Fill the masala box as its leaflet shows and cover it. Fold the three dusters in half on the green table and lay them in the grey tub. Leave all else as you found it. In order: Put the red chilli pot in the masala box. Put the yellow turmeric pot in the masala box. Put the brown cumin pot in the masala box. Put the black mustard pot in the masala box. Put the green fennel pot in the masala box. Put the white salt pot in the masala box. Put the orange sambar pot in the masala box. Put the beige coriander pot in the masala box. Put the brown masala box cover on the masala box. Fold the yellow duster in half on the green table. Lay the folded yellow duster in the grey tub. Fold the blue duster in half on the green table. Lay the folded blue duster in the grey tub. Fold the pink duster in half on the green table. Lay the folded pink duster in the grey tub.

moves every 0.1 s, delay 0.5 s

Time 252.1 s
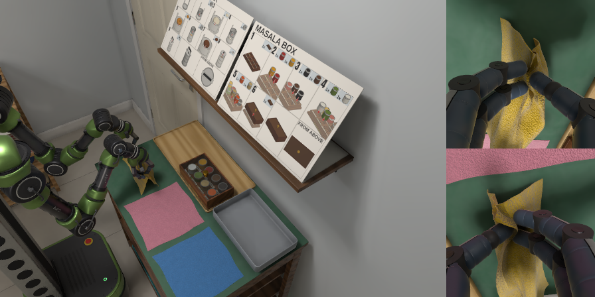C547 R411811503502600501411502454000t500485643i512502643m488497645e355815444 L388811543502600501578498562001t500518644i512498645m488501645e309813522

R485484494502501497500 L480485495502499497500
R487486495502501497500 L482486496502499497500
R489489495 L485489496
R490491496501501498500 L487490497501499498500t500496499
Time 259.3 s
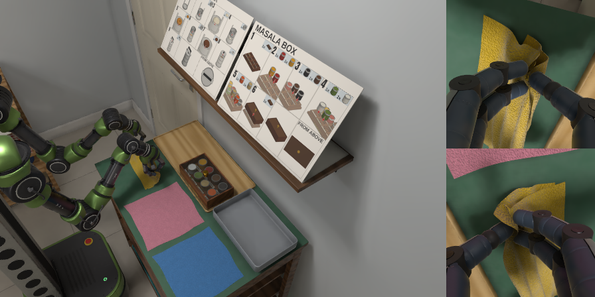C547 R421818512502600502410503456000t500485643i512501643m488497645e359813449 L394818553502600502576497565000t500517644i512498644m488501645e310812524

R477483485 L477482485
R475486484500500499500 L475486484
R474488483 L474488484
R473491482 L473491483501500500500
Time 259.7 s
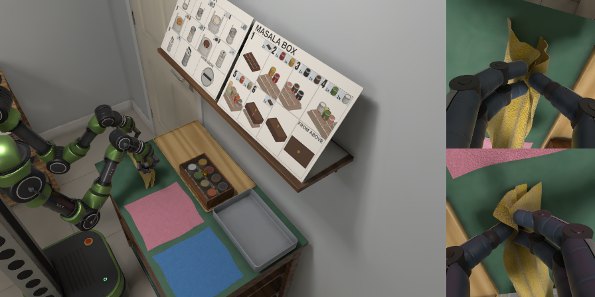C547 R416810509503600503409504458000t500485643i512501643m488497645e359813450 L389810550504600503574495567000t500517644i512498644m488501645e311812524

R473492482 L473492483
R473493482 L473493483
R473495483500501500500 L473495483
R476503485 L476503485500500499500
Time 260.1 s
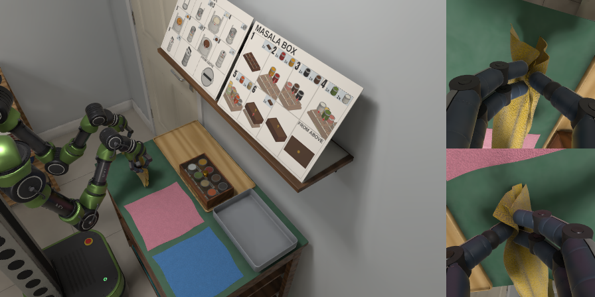C547 R409804505505600503409505459000t500485643i512501643m488497645e357813449 L383804545505600503574495567000t500517644i512498644m488501645e309813522

R480512487500500499500 L479511487
R487520491 L487520492
R495525496500500500500 L494525497
R504527502 L504527503500500501500
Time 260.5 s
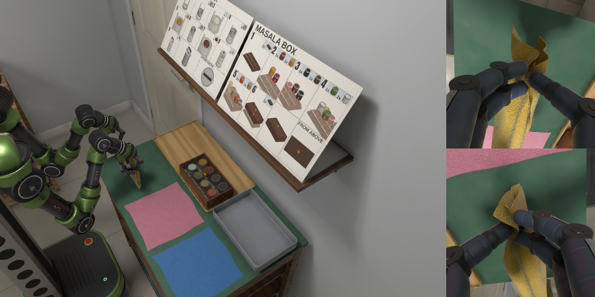C547 R401802499505600503409506458000t500485643i512501643m488497645e353815446 L374802540505600504574494567000t500517644i512498644m488501645e305814520

R512526507 L511527507
R517522511500500501500 L517523511499499501500
R520519513499500501500 L520519513499499501500
R522516514499500501500 L522516515
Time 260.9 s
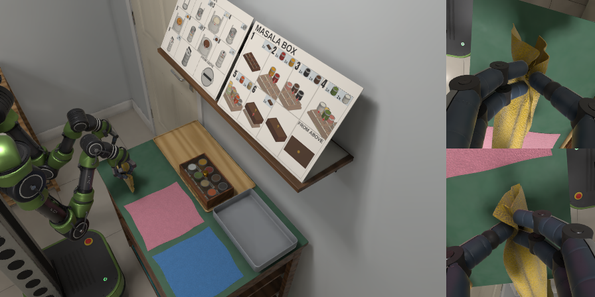C547 R395804495506600503409507459000t500485643i512501643m488497645e348817439 L368804536506600504574493567000t500517644i512498644m488501645e297816518

R523515514499500501500 L523515516499500501500
R524515515 L523515516
R523515515500500501500 L523514515499500501500
R524515515499500501500 L523514515
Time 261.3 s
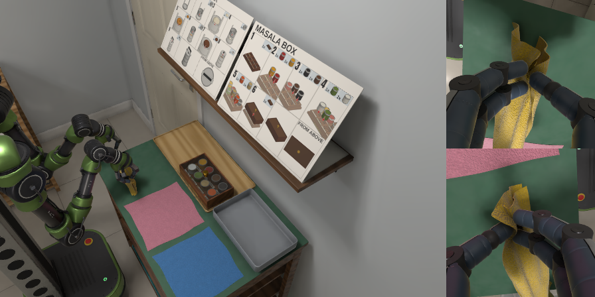C547 R397812497505600503409506459000t500485643i512501643m488497645e346817435 L370812537505600504574494567000t500517644i512498644m488501645e293817518

R523514514 L523514515500500501500
R524514515499500501500 L523515516500500501500
R523514514 L523515516499500501500
R523514515500500501500 L523515516499500501500
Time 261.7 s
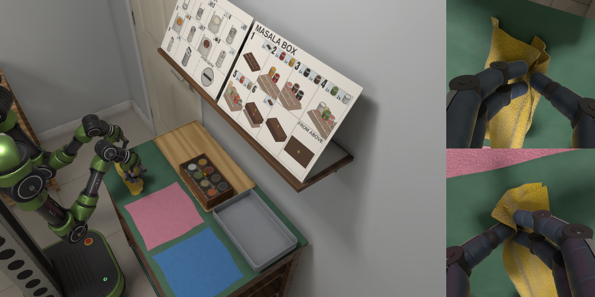C547 R404817501503600502409504459000t500485643i512501643m488497645e348817438 L377817542503600502574496567000t500517644i512498644m488501645e296816519

R523515514500500501500 L523514515499500501500
R522513514500500501500 L521513514
R520512512 L519511513500500501500
R516509511 L516509511
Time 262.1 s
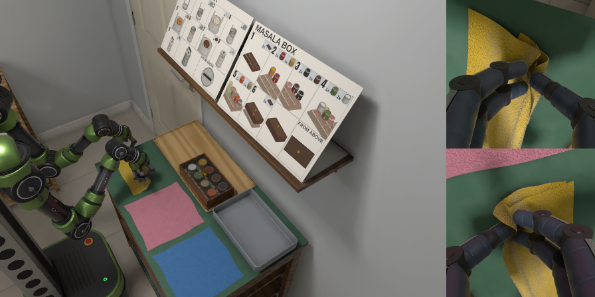C547 R411822506502600501409502458000t500485643i512501643m488497645e352816442 L385822547502600502574498567000t500517644i512498644m488501645e301815521

R513508508 L513507509
R510506506 L510506507
R508504505 L508504506
R505502503
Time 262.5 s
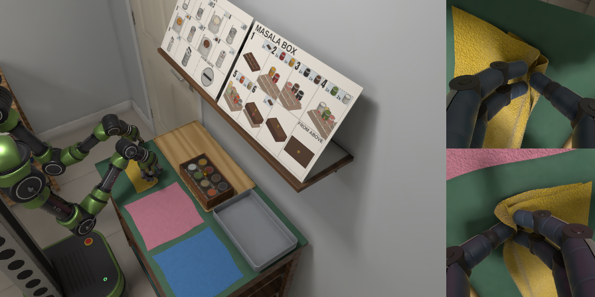C547 R419827511500600500409500458000t500485643i512501643m488497645e356815445 L392827552500600500574500567000t500517644i512498644m488501645e306814523

hold
hold
hold
hold
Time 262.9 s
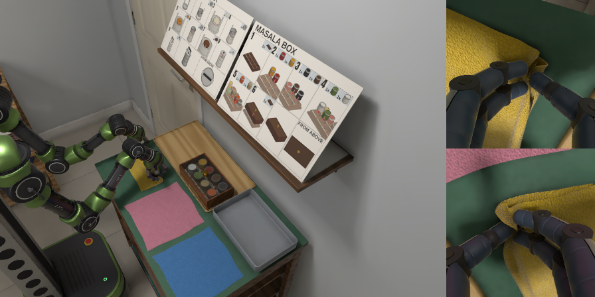C547 R424830514500600500409500458000t500485643i512501643m488497645e358813448 L397830555499600500574500567000t500517644i512498644m488501645e309813525

hold
R501499500t500505498i500502500m500497498 L500501500t500498500i500499501m500501500
R502499501t500494501i500515503m500514502 L501501501t500507501i500485503m500485502
R504499502t500482502i500526503m500533502 L503500502t500517502i500476503m500474502
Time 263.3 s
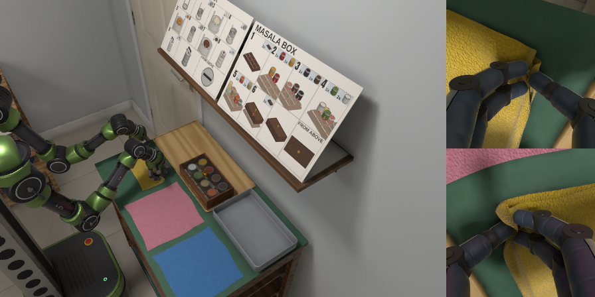C547 R425831515500600500409500458000t500485643i512501643m488497645e359813448 L398830556500600500574500567000t500517644i512498644m488501645e310812525

R505498503t500477503i500530503m500537502 L504499503t500520501i500472501m500470501
R505497504t500483501i500524501 L505497503t500516501i500476500m500476500
R505495504t500491500m500515499 L505495503t500508500m500482499
R504494503 L504494502
R503493502 L503492502
R501492501m500501500 L502492501m500498500
R500492500 L501492501
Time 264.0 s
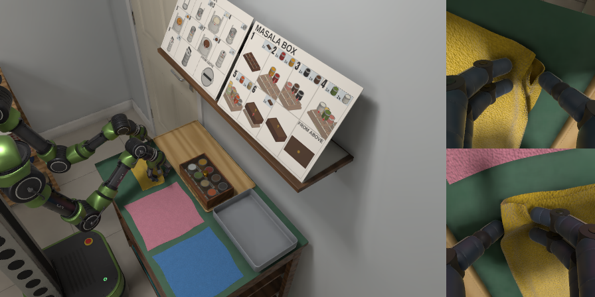C547 R426831516500600500409500458035t500471645i512523647m488522647e360813449 L399831557499600500574500567034t500531646i512479647m488481647e311812525

R499492500 L500493500
R499494500 L499494500
hold
hold
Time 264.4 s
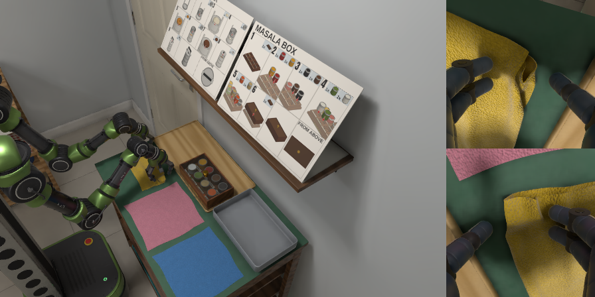C547 R428829517500600500409500458057t500462645i512536647m488536646e361812451 L401829558499600500574500567058t500538646i512464647m488464646e313811526

hold
hold
R499501499499500501500t500505500i500495500m500495500 L500500499t500492500i500505500m500508500
R499502499 L500502499499501500500t500490500m500510500
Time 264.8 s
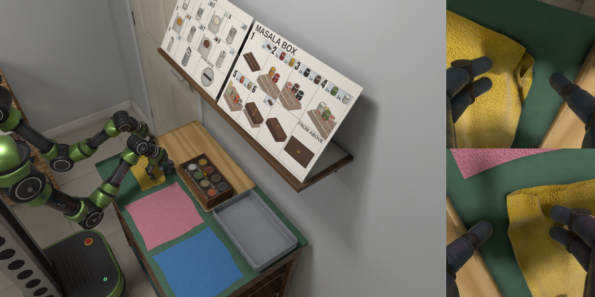C547 R428827517500600500409500459058t500462645i512537647m488537646e362812451 L401827558499600500574500567058t500539646i512464647m488463646e314811526

R499505500499499501500t500505500i500495500m500495500 L501505499t500495500i500505500m500505500
R499507500499499502500t500505500i500495500m500495500 L501507500498502501500t500495500i500505500m500505500
R499508500499498502500i500497500m500498500 L502509500t500499500i500501500m500501500
R499509500499498502500i500497500m500497500 L502509500499502502500t500495499i500503499m500503499
R498508500t500504499i500496499m500496499 L502508499499502502500t500499500i500503500m500501500
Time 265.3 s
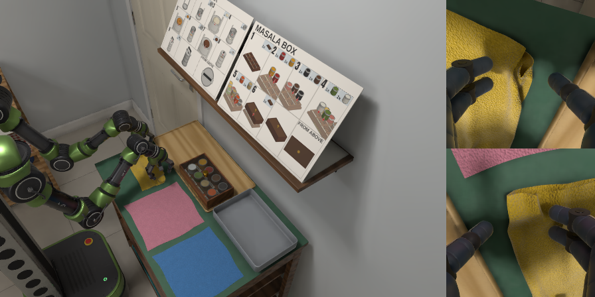C547 R428827517500600500409500458054t500464645i512535647m488535647e362812452 L401827558499600500574500567052t500535646i512465647m488466647e314811526

R498506500499499501500t500501500i500499500m500499500 L501506499t500496499i500503499m500502500
Lt500501500i500502500m500500501
R499501500
Rt500499500 Lt500501500
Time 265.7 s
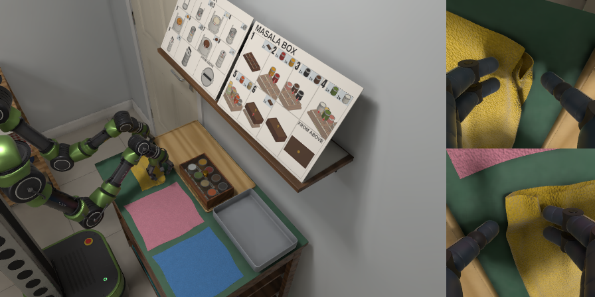C547 R428829517498600499410497457044t500469645i512530647m488530647e362811452 L402829558498600499575502566042t500530646i512470647m488472647e314811527

hold
hold
R499500499 L499500500
R499502499 L499501500
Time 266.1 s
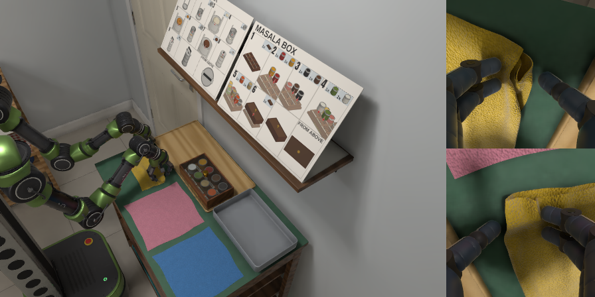C547 R427831517497600498410496456041t500471645i512528647m488529646e362812452 L402831558497600498576504565037t500527645i512473646m488473647e315810527

R499503499 L499502500
R499504499
hold
R499503500 L499501499
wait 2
R499503499t500500501 L500500500
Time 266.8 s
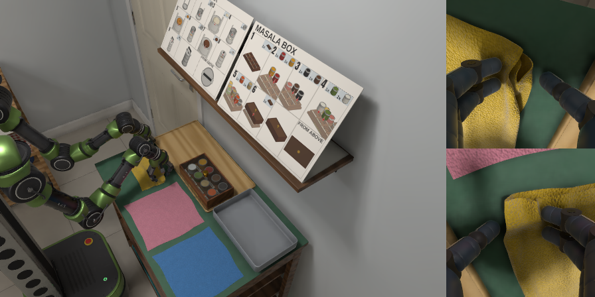C547 R427832517497600498410496456042t500470645i512529647m488529646e362812451 L402832558497600498576504565038t500528645i512473646m488472647e314810527

hold
Lm500501499
Rt500499501
hold
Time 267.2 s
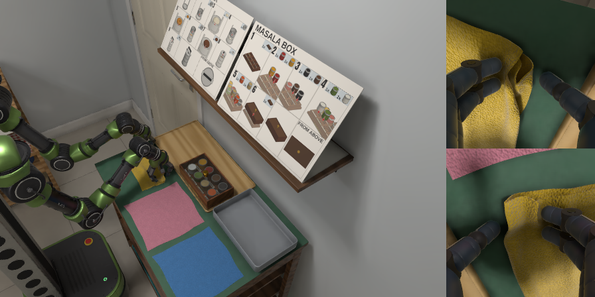C547 R427832517497600498410496456042t500470645i512529647m488529646e362812451 L402832558497600498576504565038t500528645i512473646m488472647e314811527

Rt500505500i500495500m500495500 Lt500496500i500505500m500504500
R499503499
R499502499t500505500i500495500m500495500 Lm500504500
Rt500506500i500495500m500495500 Lt500496500i500505500m500504500
R498502499i500495500m500495500 Lt500496500i500505500m500504500
Rt500506500i500495500m500495500 Lt500496500m500504500
Rt500507499i500495500m500495500 Lt500496500i500505500m500504500
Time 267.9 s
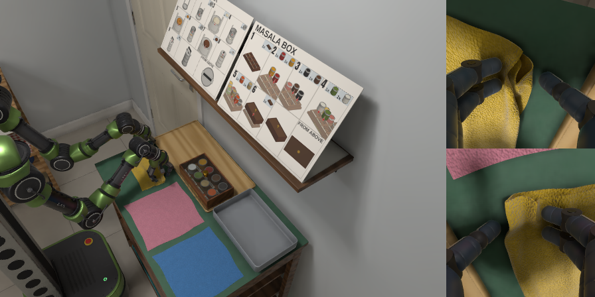C547 R427832517498600498410497456041t500471646i512529647m488528647e362812451 L402832558497600498576504565036t500527645i512474646m488474646e314811527

Rt500507499i500494500m500495500 Lt500496500i500505500m500504500
Rt500507499i500494500m500495500 L499501500t500496500i500505500m500504500
Rt500506500i500494500m500495500 Lt500496500i500505500m500504500
Rt500505500i500494500m500495500 L500502500t500496500i500505500m500504500
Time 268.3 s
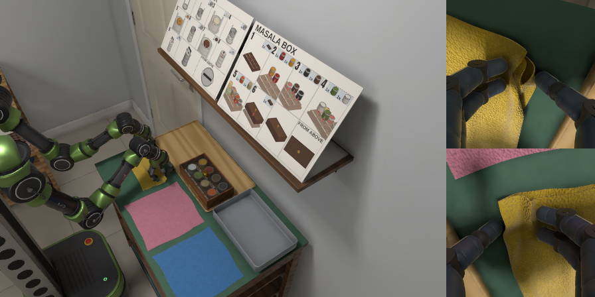C547 R428832517498600498410497456033t500473646i512523647m488522647e362812451 L402832558497600498576504565027t500523645i512479646m488479646e314811527

Rt500505500i500494500m500495500 L500502500t500496500i500505500m500504500
Rt500506500i500499499m500495500 Lt500496500i500501499m500504500
Rt500505500i500499499m500495500 Lt500496500m500505500
Rt500505500m500495500 L500502500t500496500m500505500
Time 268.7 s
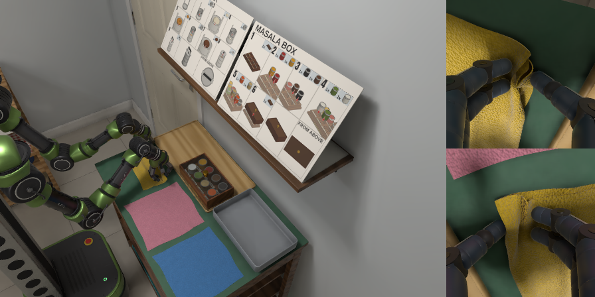C547 R427832517497600498410497456022t500478646i512519647m488517647e362812451 L402832558497600498576504565018t500518645i512483647m488483646e314811527

Rt500506500m500494500 Lt500495500m500505500
Rt500506499m500498499 Lt500495500i500499501m500500499
Rt500504499 Lt500495500
Rt500505498i500497499m500494498 Lt500494500
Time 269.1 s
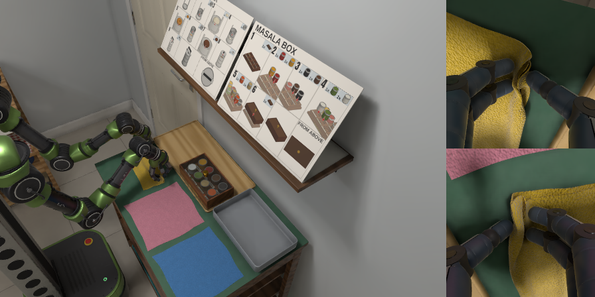C547 R427832517497600497410496456012t500484646i512516647m488512647e362812451 L402832558497600498576504565011t500514645i512485647m488487646e314810527

Rt500508496i500494498m500491497 Lt500494500
Rt500509496i500493498m500489497 Lt500494499m500499500
Rt500509496 Lt500496498i500503499m500501500
Lt500493496i500506498m500505499
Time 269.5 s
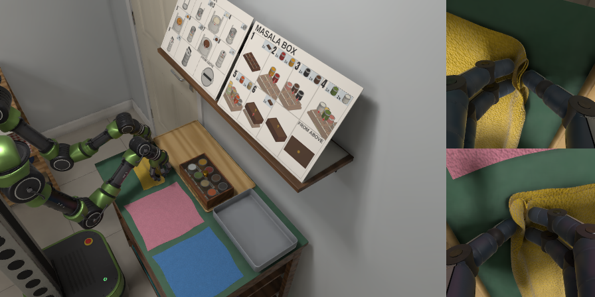C547 R427832517497600498410496456008t500488646i512516647m488511648e362812451 L402832558497600498576504565006t500510646i512485646m488489647e314810527

Lt500491495i500508497m500508498
R499502499 Lm500507498
hold
hold
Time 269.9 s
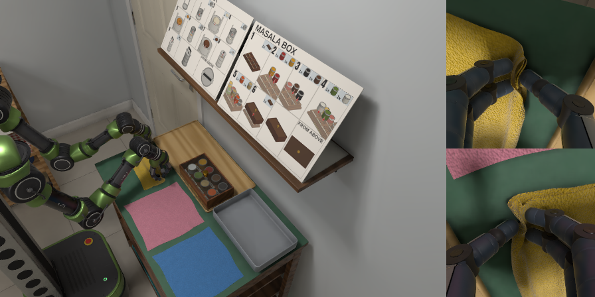C547 R428832517497600498410496456005t500490645i512512645m488511647e362812451 L403832558497600498576503565005t500507647i512484647m488487646e314810527

hold
R499503499
hold
L499502500
R499502499
hold
hold
R499503499
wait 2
R499502499
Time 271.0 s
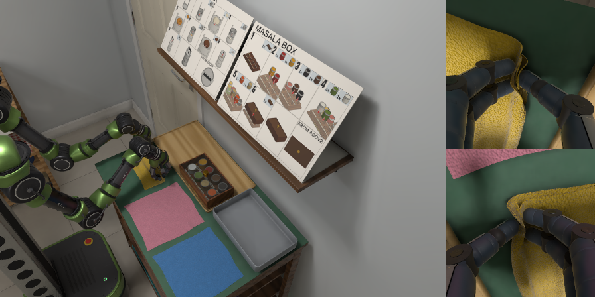C547 R427832517497600498410496456004t500490645i512511645m488511648e362812451 L402832558497600498576504565001t500505645i512486646m488488646e314811527

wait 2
R499500499 L499500500
R498498499 L499497500
R498494499 L498493499
R497489498 L498489499
R497484498 L497484498
R496480498 L496481497
R495478497 L494478496500500499500
R493475496500500499500 L493475496
R492474495501500498500 L491474495501500498500
R490473494 L491473494502500498500
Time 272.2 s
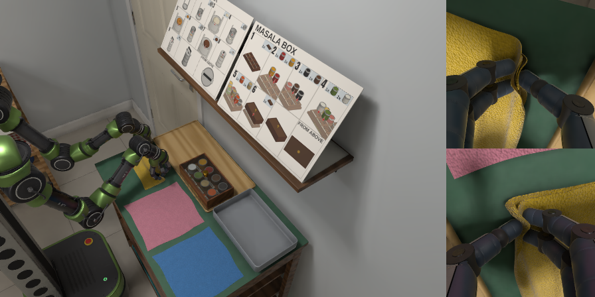C547 R427830517497600498410496456000t500493644i512511645m488506647e362812452 L402831558497600498576504565001t500505645i512486646m488488646e315810527

R490473493502501498500 L489473493502500498500
R489473493502501498500 L490473493502500498500
R490473493502501497500 L490473493502499497500
R491473494 L491473494
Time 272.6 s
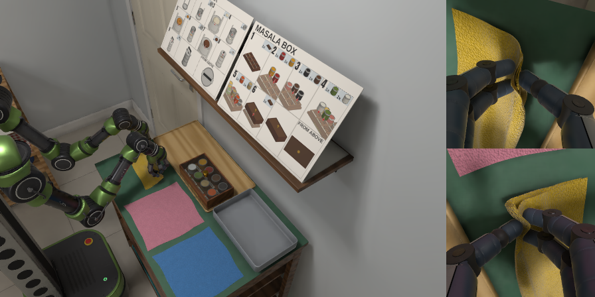C547 R426824516497600498410496456000t500494644i512511645m488506647e363811453 L401824557498600498576503565001t500505645i512486646m488488646e315810527

R492472495501500497500 L492473495502499497500
R493472496501500497500 L493472496
R495471497502500497500 L494472497502500497500
R496472498 L496471498
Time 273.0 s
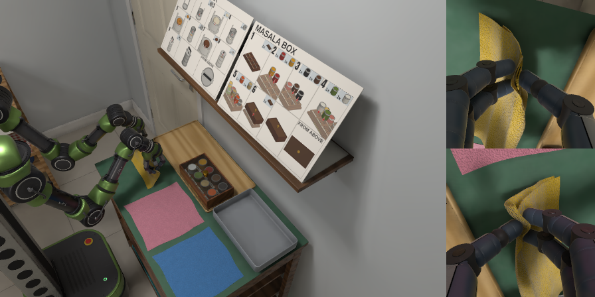C547 R423815514500600500410500457000t500494644i512511645m488506647e363811453 L398815555500600500576500565001t500505645i512486646m488488646e316810526

R497473498501500498500 L497473498502500498500
R498475499501500498500 L498476499501500498500
R499479499501500498500 L499479499501500498500
R499483500 L499482499
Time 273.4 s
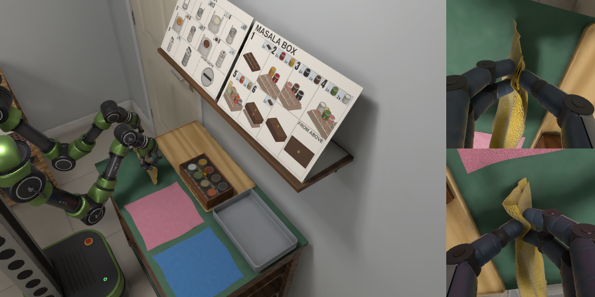C547 R421807513503600501410503457000t500494644i512511645m488506647e363810455 L395807553503600502575496566001t500505645i512487646m488488646e317809526

R499486500501500499500 L499486499501500499500
R499490500 L499489499
R499493499
hold
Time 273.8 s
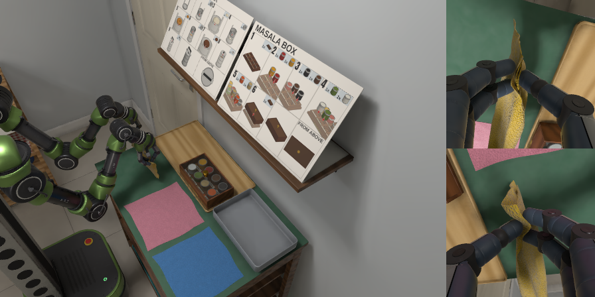C547 R420799513505600503410506457000t500494644i512511645m488506647e365808458 L395799553506600504575493566001t500505645i512487646m488488646e320808526

hold
hold
hold
hold
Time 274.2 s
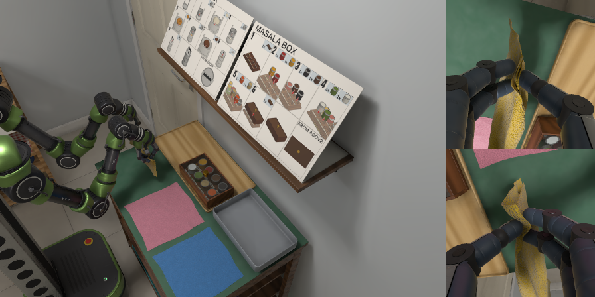C547 R420794513506600504410507457000t500494644i512511645m488506647e367807460 L395795553507600504575492566001t500505645i512487646m488488646e323806527

hold
hold
hold
hold
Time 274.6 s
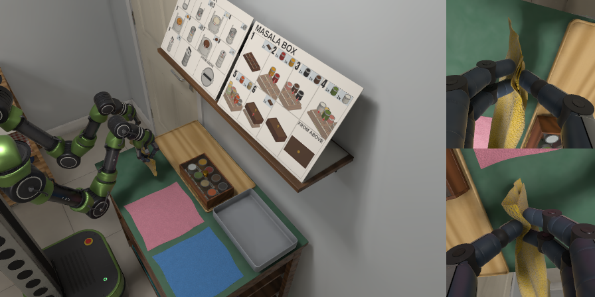C547 R420794513506600504410507457000t500494644i512511645m488506647e367807460 L395794553507600505575492566001t500505645i512487646m488488646e323806527

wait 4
B500499500
B500494500
B500485500
B500475500
B500466500
B501457500
B501449500
B501443500
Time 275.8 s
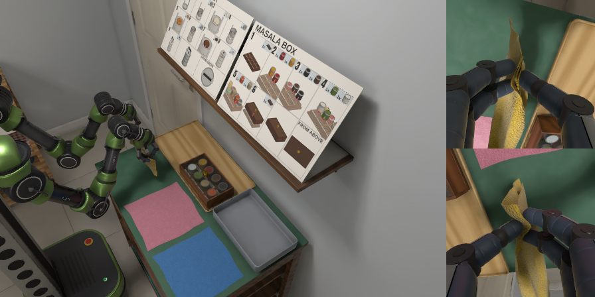C547 R420794512506600504410507457000t500494644i512511645m488506647e368807460 L395794553507600504575492566001t500505645i512487646m488488646e324806526

B500438500
B501433500
B501430499
B501428499
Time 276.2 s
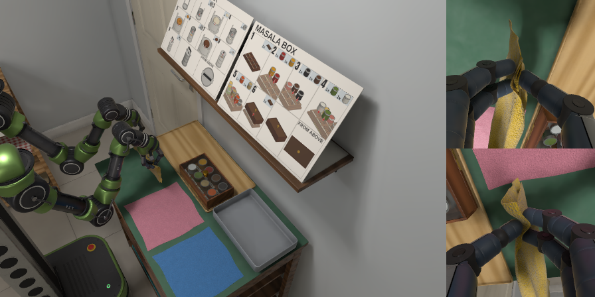C547 R428794501506600504410507457000t500494644i512511645m488506647e375807449 L403794542507600504575492566001t500505645i512487646m488488646e331806515

B500428500
B501429500
B501431500
R499499500500500499500 B501434500
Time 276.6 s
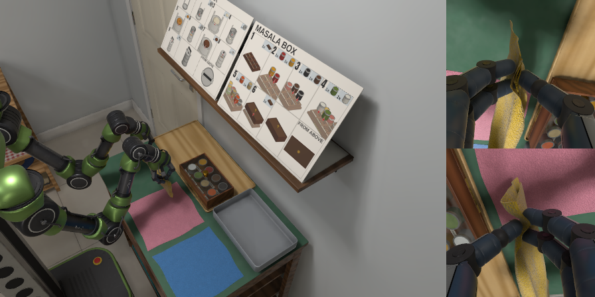C547 R442794480506600504410507457000t500494644i512511645m488506647e390807428 L417794521507600504575492566001t500505645i512487646m488488646e346806494

B500439500
B500446499
B501453500
B501461500
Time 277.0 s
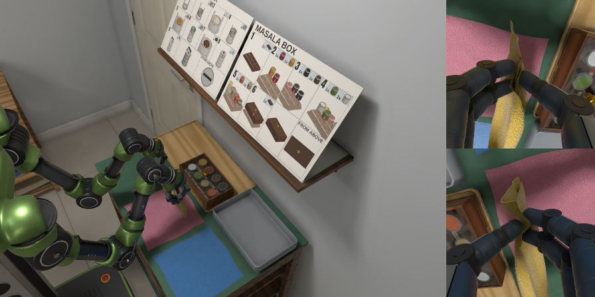C547 R459794455506600504410507457000t500494644i512511645m488506647e406807403 L434794495507600505575492565001t500505645i512487646m488488646e363806469

B500470500
B500479500
B500488500
hold
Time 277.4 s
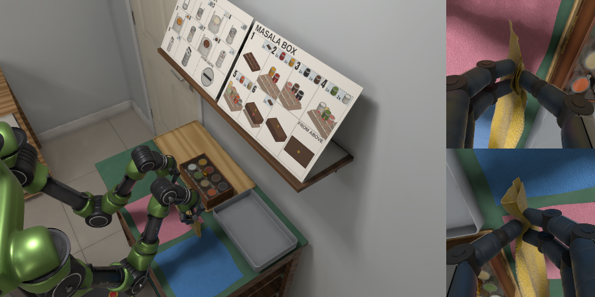C547 R474794433507600504410508457000t500494644i512511645m488506647e421807381 L449794474507600505575492565001t500505645i512487646m488488646e377806448

hold
hold
hold
hold
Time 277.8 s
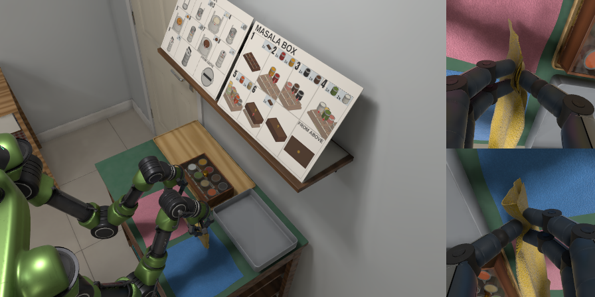C547 R482794422507600504410508457000t500494644i512511645m488506647e428807370 L457794463507600505575492565001t500505645i512487646m488488646e385806437

hold
hold
hold
hold
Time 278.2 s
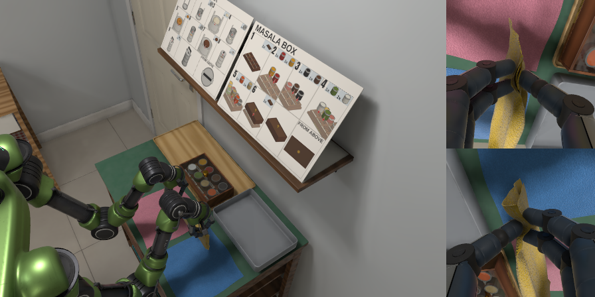C547 R482794422507600504410508457000t500494644i512511645m488506647e429807369 L457794462507600504575492565001t500505645i512487646m488488646e385806436

hold
hold
hold
hold
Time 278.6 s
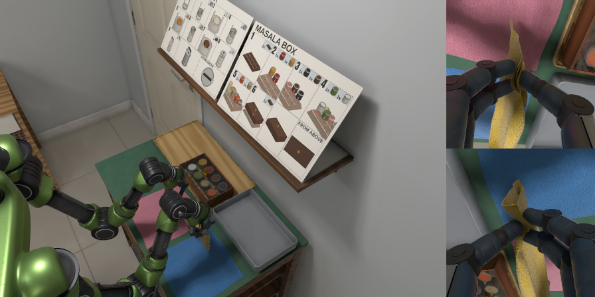C547 R482794421507600504410508457000t500494644i512511645m488506647e429807369 L457794462507600505575492565001t500505645i512487646m488488646e385806436

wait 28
R501499498 L501499498
R503499495 L503499495
R506500492500501500500 L506500492500501500500
R509500489 L509500489
R512500486501502499500 L512500486501502499500
R515500483501502499500 L515499483501502499500
R517500480501503499500 L518499479501502499500
